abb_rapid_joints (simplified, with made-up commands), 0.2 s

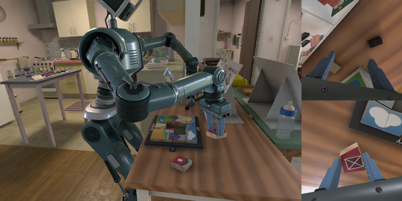R joints 53 53 -57 104 -113 88 15, 473 -264 83, 13 6 -99, -47 88 0, 45. L joints 103 44 -125 109 -90 63 1, 426 207 71, 1 0 -100, -87 -49 -1, 68. Torso joints 401. Base. Camera 319 -878 405, -13 94 -32, 99 13 -5
T_ROB_R: MoveAbsJ [52.6,53.3,-57.3,103.6,-112.7,88.2,14.8], v10, fine, tool0;
T_ROB_R: g_MoveTo 44.6;
T_ROB_L: MoveAbsJ [102.9,43.8,-125.1,108.9,-89.7,62.5,1.4], v10, fine, tool0;
T_ROB_L: g_MoveTo 68.2;
Set_torso [401.3];
Set_base [0.0,0.0,0.0];

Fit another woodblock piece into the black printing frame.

T_ROB_R: MoveAbsJ [51.9,54.1,-58.4,110.4,-112.0,89.1,11.4], v200, fine, tool0;
T_ROB_R: g_MoveTo 42.1;
T_ROB_L: MoveAbsJ [102.4,53.2,-123.9,106.3,-89.9,65.0,-4.8], v400, fine, tool0;
Set_torso [398.8];
Set_base [-0.1,0.1,0.0];
